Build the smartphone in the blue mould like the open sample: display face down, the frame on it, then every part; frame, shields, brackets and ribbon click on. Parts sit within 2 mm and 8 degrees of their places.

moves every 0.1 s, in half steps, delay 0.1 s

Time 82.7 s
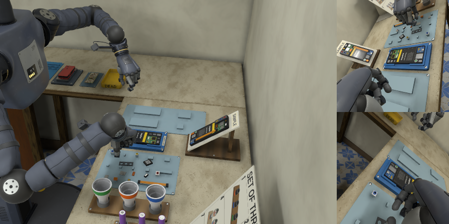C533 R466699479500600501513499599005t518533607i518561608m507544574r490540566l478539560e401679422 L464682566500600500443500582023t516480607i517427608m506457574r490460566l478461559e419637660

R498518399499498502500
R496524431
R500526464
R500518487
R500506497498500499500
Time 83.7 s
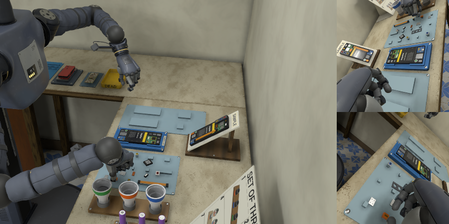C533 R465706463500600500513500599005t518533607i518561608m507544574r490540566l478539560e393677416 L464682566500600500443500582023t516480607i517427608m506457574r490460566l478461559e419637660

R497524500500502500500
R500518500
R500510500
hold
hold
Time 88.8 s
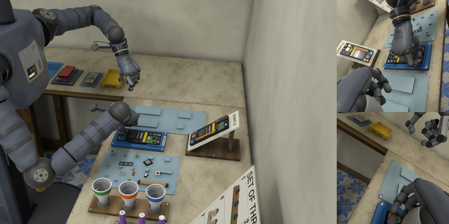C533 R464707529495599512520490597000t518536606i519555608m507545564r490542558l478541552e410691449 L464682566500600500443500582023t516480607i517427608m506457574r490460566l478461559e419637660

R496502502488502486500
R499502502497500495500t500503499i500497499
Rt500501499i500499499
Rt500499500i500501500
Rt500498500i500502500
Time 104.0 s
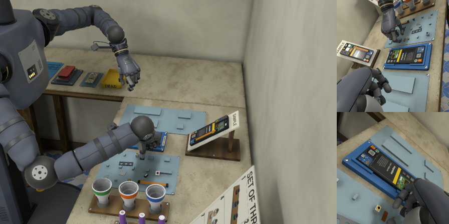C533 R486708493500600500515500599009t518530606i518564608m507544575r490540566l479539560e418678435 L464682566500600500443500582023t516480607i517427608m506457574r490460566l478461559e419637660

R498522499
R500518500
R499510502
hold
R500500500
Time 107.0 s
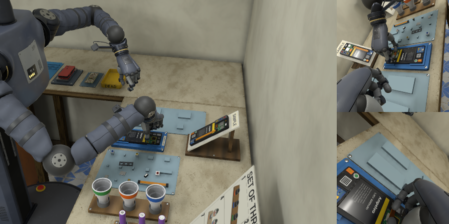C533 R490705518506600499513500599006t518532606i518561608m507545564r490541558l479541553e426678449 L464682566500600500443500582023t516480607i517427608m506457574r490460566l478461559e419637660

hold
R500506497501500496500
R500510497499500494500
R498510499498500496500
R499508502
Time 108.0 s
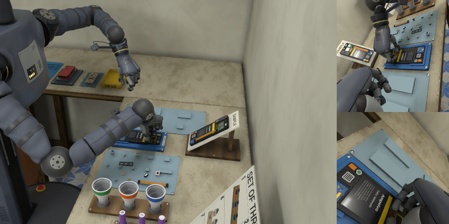C533 R490708518509600499513500599006t518532606i518561608m507545564r490542558l479541552e425679449 L464682566500600500443500582023t516480607i517427608m506457574r490460566l478461559e419637660

Rt500499500i500501500r500499500
Rt500498500i500503500r500499501
hold
Rt500499500
hold
Ri499501501
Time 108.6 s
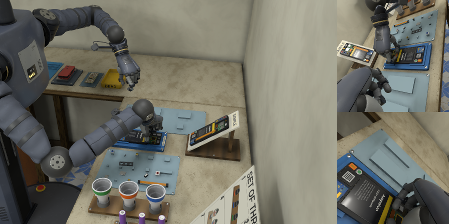C533 R490708518509600499513500599009t518530607i518563607m507545564r490541558l479541552e425679449 L464682566500600500443500582023t516480607i517427608m506457574r490460566l478461559e419637660

hold
Ri499502502
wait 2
R500494500
R500488500501500498500
R501486506507500501500i500501500m500500502r500500501l500500501
R501486511514498501500i500500499m500499505r500499503l500500503
R502486520529498502500m500500506r500498503
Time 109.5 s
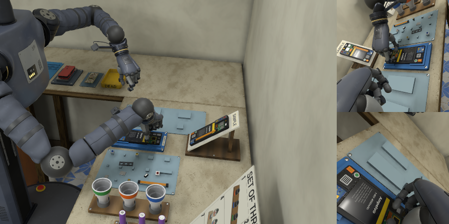C533 R490705519508600504513495599010t518530606i518564608m507544566r490541560l478541554e425679449 L464682566500600500443500582023t516480607i517427608m506457574r490460566l478461559e419637660

R503486525542498505500m500500506r500498503l500500503
R503486525548498504500m500499505r500500502l501498503
R503488525546500503500r500500502l501498503
R501500521529500502500m499500502r500500502l500499503
R500510513r500500502
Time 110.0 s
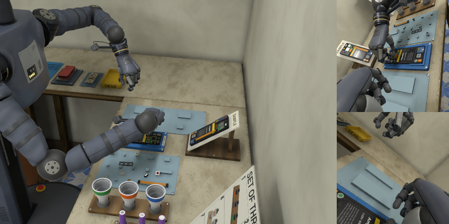C533 R490702527505592540512460591009t518530606i518564608m506543573r490539564l479539558e420686453 L464682566500600500443500582023t516480607i517427608m506457574r490460566l478461559e419637660

R499510507m500500501l500500501
R500510503r500501501
R500510500r500501501
R500510500
R498512499
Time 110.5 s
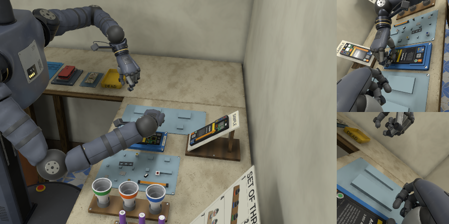C533 R491704528505591540512460591009t518530606i518564608m506543574r490540566l479539559e419686454 L464682566500600500443500582023t516480607i517427608m506457574r490460566l478461559e419637660

R500514500
R500518500t499499500
R500520500
Rt499498501
hold
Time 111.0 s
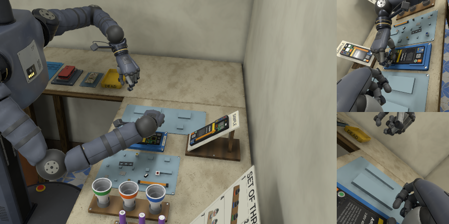C533 R490705528506592539512460591007t518532605i518564608m506543574r490540566l479539559e419686454 L464681566500600500443500582023t516480607i517427608m506457574r490460566l478461559e419637660

hold
R500514500t499497502
R499508502t499496502
R500496500
R498484496502502501500t499494502i500501500
R490472477499518502500t500496501
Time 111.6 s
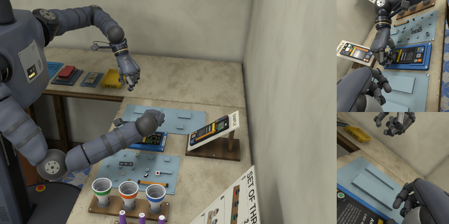C533 R490703528505592539513461591011t517528607i518565608m506543574r490540566l479539559e419686453 L464682566500600500443500582023t516480607i517427608m506457574r490460566l478461559e419637660

R479466456494536501500t500500499
R471476434489552504500e436520442
R468486424485564506500e427520448
R468494427485570509500e430520460
R472498432487570510500e442520477
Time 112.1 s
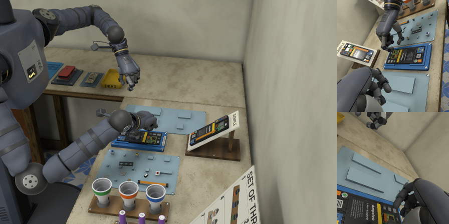C533 R484698510517596523558471577012t517528606i518565608m506543574r490540566l479539559e403691440 L464682566500600500443500582023t516480607i517427608m506457574r490460566l478461559e419637660

R473500433487570513500e454520494
R475498435489572514500
R476500433490572515500
R476502430494570518500
R474502426495570519500
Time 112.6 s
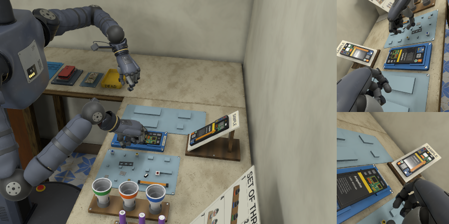C533 R477698491513599504596486526012t517528606i518565608m506543574r490540566l479539559e393696441 L464682566500600500443500582023t516480607i517427608m506457574r490460566l478461559e419637660

R474506423495570519500
R472522419498564519500
R472536422500554516500
R481540447500532510500
R491538475499512504500
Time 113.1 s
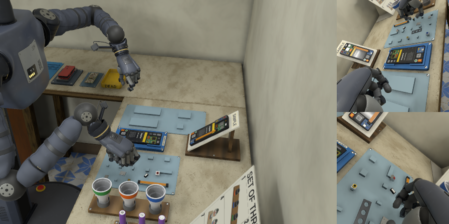C533 R469704472501600501597500475012t517528606i518565608m506543574r490540566l479539559e387698442 L464682566500600500443500582023t516480607i517427608m506457574r490460566l478461559e419637660

R498524493
hold
hold
hold
R502508504
R502516507
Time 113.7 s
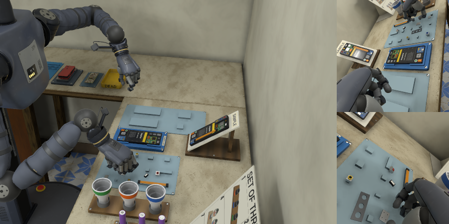C533 R469707471500600500596500474012t517528606i518565608m506543574r490540566l479539559e385699442 L464682566500600500443500582023t516480607i517427608m506457574r490460566l478461559e419637660

R501522506
R500524503
R500518500
R500510500
hold
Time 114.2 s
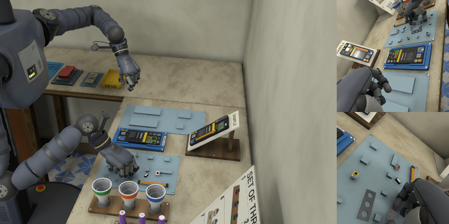C533 R470712472500600500596500474012t517528606i518565608m506543574r490540566l479539559e382699443 L464682566500600500443500582023t516480607i517427608m506457574r490460566l478461559e419637660

hold
Rt500504500i500496500
Rt500505500i500495500
hold
hold
Rt501500499m500500499
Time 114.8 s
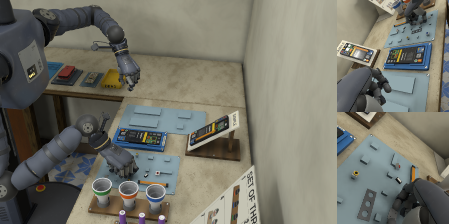C533 R470712472500600500596500474007t517531607i518562608m506543574r490540566l479539559e382699443 L464682566500600500443500582023t516480607i517427608m506457574r490460566l478461559e419637660

Rt501502498i501496498m500500497r500500497l500500497
Rt501503498l501500497
Rt500505498i501495498m500500497r500500497
Rm500500497r500500497l501501498
Rm500500497l500500498
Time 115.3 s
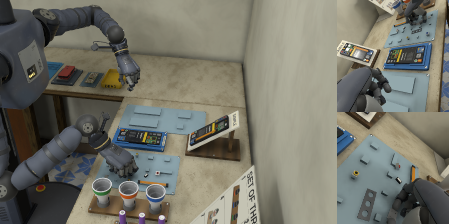C533 R470712472500600500596500474007t518531606i518562608m507543571r490540563l479539557e382699443 L464682566500600500443500582023t516480607i517427608m506457574r490460566l478461559e419637660

Rm500500497r500500497l500500498
Rm500500497r500500497l500500498
R500496500
R500490500500498500500m500500497r500501498l500501498
R502474501500488500500
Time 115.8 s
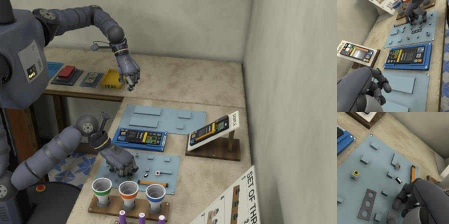C533 R470712472500600500597500474007t517531607i518562608m507543566r491540559l479540553e383699443 L464682566500600500443500582023t516480607i517427608m506457574r490460566l478461559e419637660

R505458507500476500500
R515446527500456500500m500501498r499501499l500501499
R525446545500438500500
R533462559500430500500
R536478564500428500500m500501499r500501499l500501499
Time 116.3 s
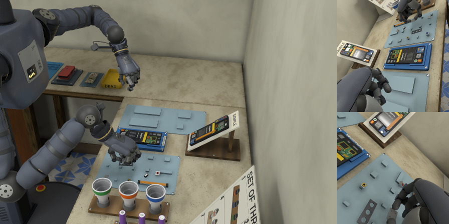C533 R473700479500600499599500512007t517531607i518562608m507544563r490541557l478541552e395694438 L464682566500600500443500582023t516480607i517427608m506457574r490460566l478461559e419637660

R535490566500426500500
R535498563501426498500
R535500563501426498500
R535500566501426498500
R537502570501426498500
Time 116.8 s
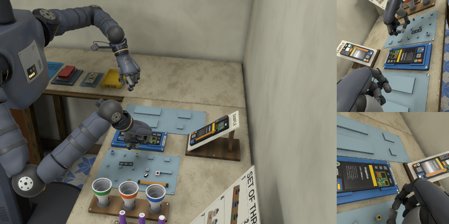C533 R483698496501600499569500573008t517531607i518562608m507545562r490542556l478542551e411686440 L464682566500600500443500582023t516480607i517427608m506457574r490460566l478461559e419637660

R538506571500426500500
R540514575500432500500
R540522575501440498500
R528530552501464498500
R514532524
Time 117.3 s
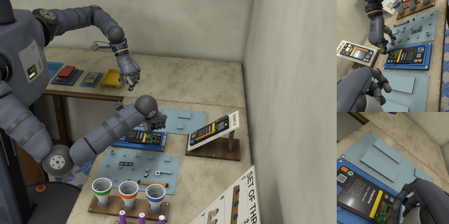C533 R493702516501600500514500599008t517531607i518562608m507545562r490542556l478542551e429677454 L464682566500600500443500582023t516480607i517427608m506457574r490460566l478461559e419637660

R503522505
R500506500501500498500
R498500499
hold
hold
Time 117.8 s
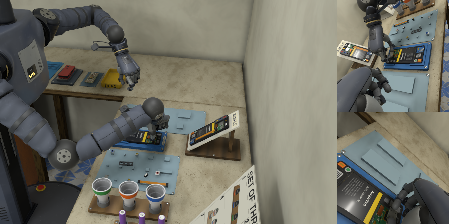C533 R494705517502600500512500599008t517531607i518562608m507545562r490542556l478542551e428678455 L464682566500600500443500582023t516480607i517427608m506457574r490460566l478461559e419637660

R500504500506502499500
R501510498512502501500
R501510498
R500508500
R499506502
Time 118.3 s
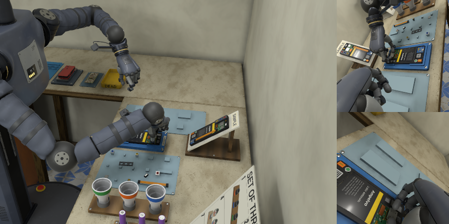C533 R495707517501600505513495599008t517531607i518562608m507545562r490542556l478542551e427679455 L464682566500600500443500582023t516480607i517427608m506457574r490460566l478461559e419637660

R499504502
R500502500
R498502499t500503498i500496498r500501500
Rt500501499i500499499
Rt500499500i500501500r500499500
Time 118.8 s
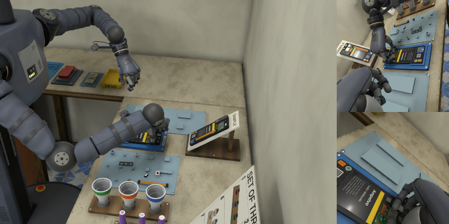C533 R494708518501600505513495599008t517531607i518562608m507545562r490543556l478542551e427680455 L464682566500600500443500582023t516480607i517427608m506457574r490460566l478461559e419637660

Rt500497500i500502500r500499500
Ri500502500
Rt500499500
Ri500502500
hold
hold
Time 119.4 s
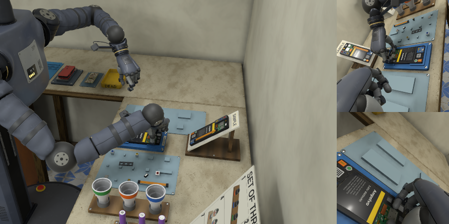C533 R494708517501600505513495599011t517529607i518565607m507545562r490542556l478542551e427680455 L464682566500600500443500582023t516480607i517427608m506457574r490460566l478461559e419637660

R500492500
R502486501
R501484506506500499500m500499504r500500503l500498503
R500488513514500498500m500498507r500499504l500499503
R502488520525500497500m500499508r500497505l500499503
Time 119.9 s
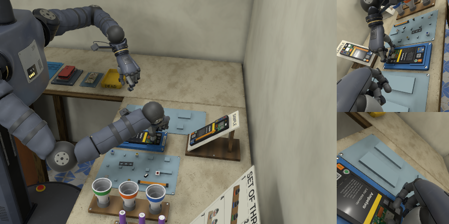C533 R494705519502599510513490599011t517529607i518565607m507544566r490541559l478541553e426680455 L464682566500600500443500582023t516480607i517427608m506457574r490460566l478461559e419637660

R503486525537500496500m500500507r500499506l501497504e484514498
R503486528539500495500m500500505l501498504e481518498
R502492527537500496500r500501503e481522511
R501500524525500497500r500500502l500500502e488516516
R500506516l500500502e494508511
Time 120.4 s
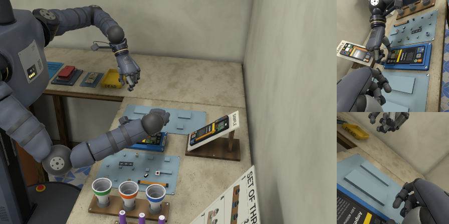C533 R495702527505592540512460591010t517529607i518565607m507543574r490540565l479539558e422684457 L464682566500600500443500582023t516480607i517427608m506457574r490460566l478461559e419637660

R499510507
R499510502
R500510500
R500510500
R500510500
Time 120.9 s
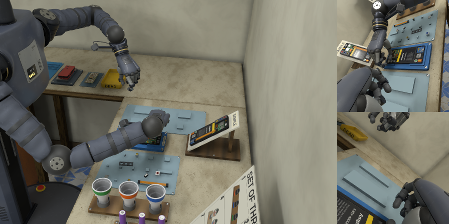C533 R495704528505591540512459591010t517529606i518565607m507543574r490540566l478539559e422685458 L464682566500600500443500582023t516480607i517427608m506457574r490460566l478461559e419637660

R500514500
R500516500
R500518500
R500520500
hold
Rt501498501
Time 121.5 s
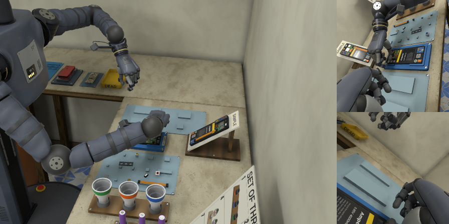C533 R495705528506592539512460591009t517531606i518565607m507543574r490540566l478539559e422685458 L464682566500600500443500582023t516480607i517427608m506457574r490460566l478461559e419637660

Rt501497501
R500518503
R499514502
R499508502t500496502
R500496500
R498484496502502501500t500501501i500496500
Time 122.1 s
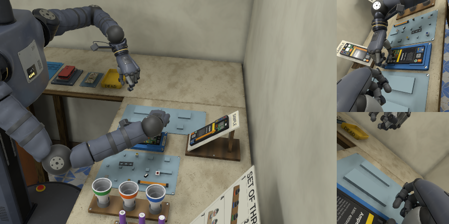C533 R495704528505592539512461591011t517529607i518565607m507543574r490540566l478539559e422685458 L464682566500600500443500582023t516480607i517427608m506457574r490460566l478461559e419637660

R484472478499514502500t500502499i500498499e481504462
R469468458494528501500t500505498i500496499m500500497r500500498l501501498e458512437
R453476433490546503500t500503500i500499501m500500501r499500500l501500500e432520421
R443486420485560506500t500501500i500499500m500500501e415518413
R442494419485566509500t500502499i500497499m500500499r500501499l500500499
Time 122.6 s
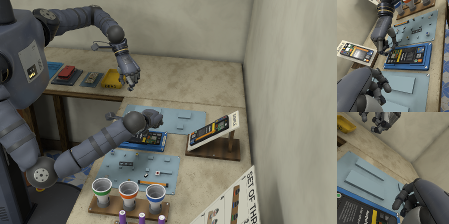C533 R487699514514595528542468585005t518532606i518562608m507543574r490540565l479539559e409688441 L464682566500600500443500582023t516480607i517427608m506457574r490460566l478461559e419637660

R444496423487568510500t500499500i500499500m500500501r500500501l500500501
R448498424487570513500t500501499i500497499m500500499r500500499l500500499
R450498425488570516500t500500501i500501501m499500502r500500501l500500501
R451500423489570517500t500500501
R451500421491570518500e458516505
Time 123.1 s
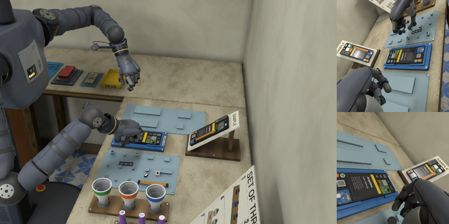C533 R472698492514599507589484544004t517533606i518560608m506543574r490540566l479539559e390692432 L464682566500600500443500582023t516480607i517427608m506457574r490460566l478461559e419637660

R449502416494570518500e461514505
R445506411495566519500e460510499
R447520412496556518500e450504489
R452534422499542514500
R468540450500524510500
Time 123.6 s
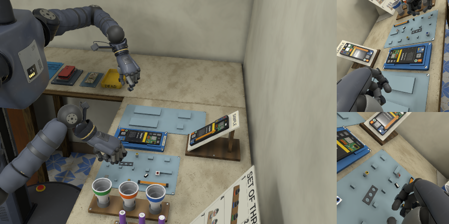C533 R458702469502600500600498491004t517533607i518561608m506543574r490540566l479539559e376694430 L464682566500600500443500582023t516480607i517427608m506457574r490460566l478461559e419637660

R484538478
R497524495
R501508498
hold
hold
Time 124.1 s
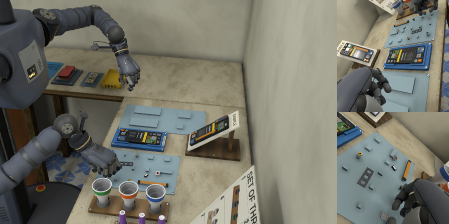C533 R456707466500600500599500487004t517533607i518561608m506543574r490540566l479539559e371694430 L464682566500600500443500582023t516480607i517427608m506457574r490460566l478461559e419637660

R499508504
R499516507
R501522506
R500524503
R500518500
R500510500
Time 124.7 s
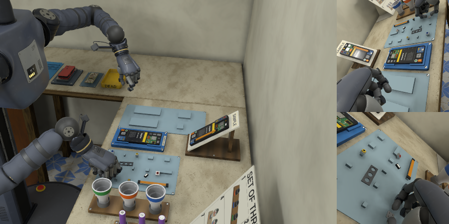C533 R456712467499600500599500487004t517533607i518561608m506543574r490540566l479539559e369694431 L464682566500600500443500582023t516480607i517427608m506457574r490460566l478461559e419637660

hold
hold
Rt500504500i500496500
Rt500505500i500495500
hold
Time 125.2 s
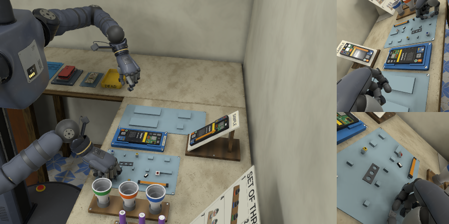C533 R456712467500600500599500487000t517535607i518558608m506543574r490540566l479539559e369695431 L464682566500600500443500582023t516480607i517427608m506457574r490460566l478461559e419637660

Rt500498500i500499500
Rt500501498i500497498m500500499r500500499
Rt501503497i501495497m501500497r500500497l501500497
Ri501496498
Rt501504498m500500497r500500497
Ri501496498m500500497r500500497l501500498
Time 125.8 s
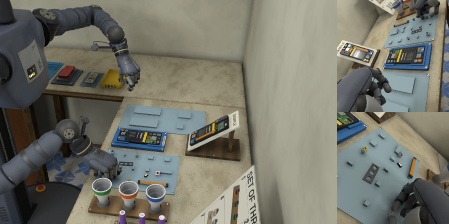C533 R456712467500600500599500487001t518535606i519558607m507543571r490540563l479539557e369695431 L464682566500600500443500582023t516480607i517427608m506457574r490460566l478461559e419637660

Rm500500497l500500498
Rm500500497r500500497l500500498
Rm500500497l500500498
R500496500m500500497r500501497l500501498
R500488500
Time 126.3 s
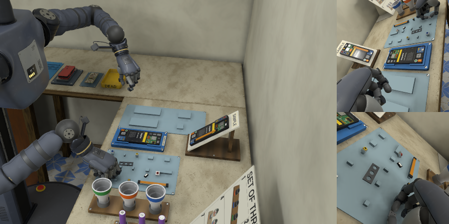C533 R456712467500600500599500487001t518535606i519557607m507543567r490540559l479539554e369695431 L464682566500600500443500582023t516480607i517427608m506457574r490460566l478461559e419637660

R502474501t500505498m500501497r500501498l500501498
R507458508
R523446526
R541444548498500499500m500501499r499501499l500501499
R559460567
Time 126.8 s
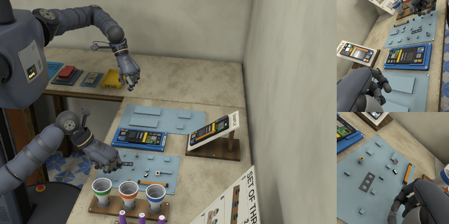C533 R460702471500600500599500487001t518535606i519557607m507544563r490541557l478541551e382695435 L464682566500600500443500582023t516480607i517427608m506457574r490460566l478461559e419637660

R569480580498502499500
R573492585r500502499
R575498586500500497500
R575500586e575486564
R573504585500500497500e578470543
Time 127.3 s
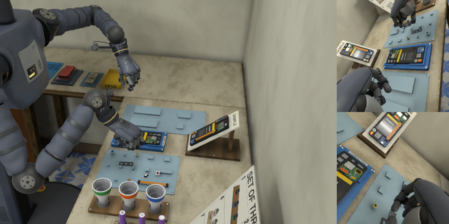C533 R479698493501600499599499487002t518535606i519557607m507545563r490543556l478542551e407695454 L464682566500600500443500582023t516480607i517427608m506457574r490460566l478461559e419637660

R569514580e576458519
R563526569500500497500e565456508
R541534545e535474507
R518534519e506496505
R503522505
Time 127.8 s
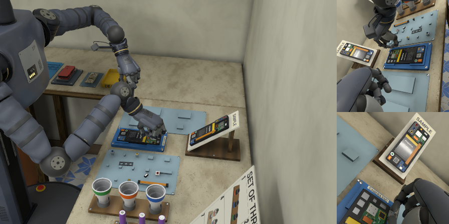C533 R494704511502600497599498486002t518535606i519557607m507545563r490543556l478542551e420687458 L464682566500600500443500582023t516480607i517427608m506457574r490460566l478461559e419637660

hold
hold
hold
R498506499498504499500
R498510499497506500500
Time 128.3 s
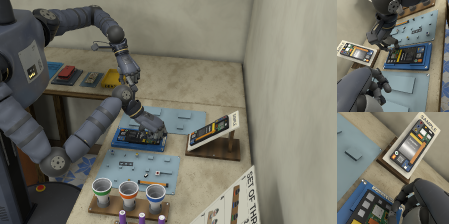C533 R494706511503600497599497485002t518535606i519557607m507545563r490543556l478542551e419687458 L464682566500600500443500582023t516480607i517427608m506457574r490460566l478461559e419637660

R498510499
R500508500500502500500
R500506500
R500504500
hold
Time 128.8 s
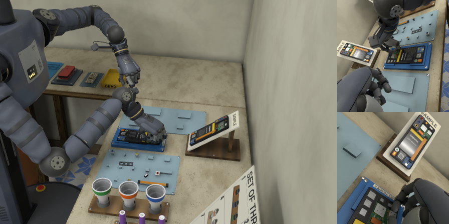C533 R494708511502600497599497483002t518535606i519557607m507545563r490543556l478542551e419688459 L464682566500600500443500582023t516480607i517427608m506457574r490460566l478461559e419637660

R500502500t500504498i500497499
Rt500501500i500499500
Rt500499500i500501500
Rt500498500i500502500
hold
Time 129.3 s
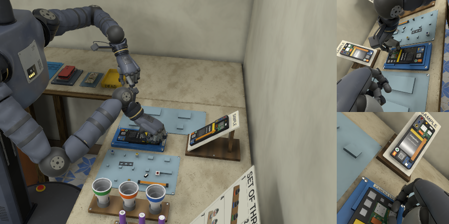C533 R494708511502600497599497483003t518534606i519558607m507545563r490543556l478542551e419688459 L464682566500600500443500582023t516480607i517427608m506457574r490460566l478461559e419637660

Rt500499500
Ri500502501
hold
Ri500502501
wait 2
R500494500i499502501
R500486500
R506484499499500494500m500499503r500499502l500499501
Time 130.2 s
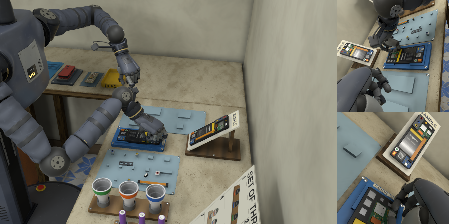C533 R494707511502600497599497483005t518533606i518561608m507545563r490543556l478542551e419688459 L464682566500600500443500582023t516480607i517427608m506457574r490460566l478461559e419637660

R511488499498500486500m500499507r500496504l501497503
R515490497498500473500m500498507r500499505l501498505
R519488495496502463500m500500506r500499503
R524488496495502458500m500500505r500501505l500500502
R522492497495502458500m500500502l500501503
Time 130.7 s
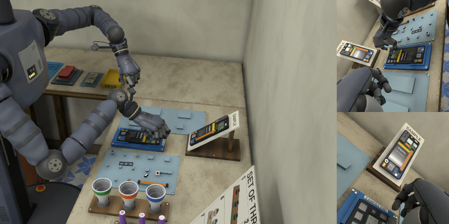C533 R500703510528596493594471483004t518533606i518561608m507543572r490541561l478539556e416689456 L464682566500600500443500582023t516480607i517427608m506457574r490460566l478461559e419637660

R518500496498502473500m500500502
R512508497500500490500r500500502l500500503e498498493
R506512499
R502510501r500499501
R500508503500494500500r500499501l501500501
